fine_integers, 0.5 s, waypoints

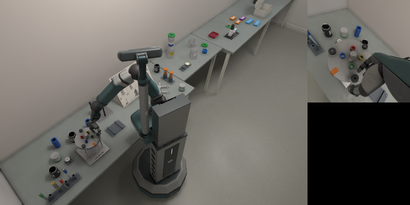R 131 460 227, -49 -7 -87, 74 49 -46, 28, tips 15 17 124, 15 76 125, 7 44 74. Base. Camera -773 521 1502, 56 -33 -76, -50 -87 0
13072,45982,22709,-13410,-23433,4403,2766,1494,1730,12406,1501,7636,12537,659,4355,7411,0,0,0

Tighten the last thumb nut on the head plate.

11811,46431,22816,-15160,-21829,5361,2815,1501,1729,12406,1521,7644,12551,659,4357,7423,-2,0,0
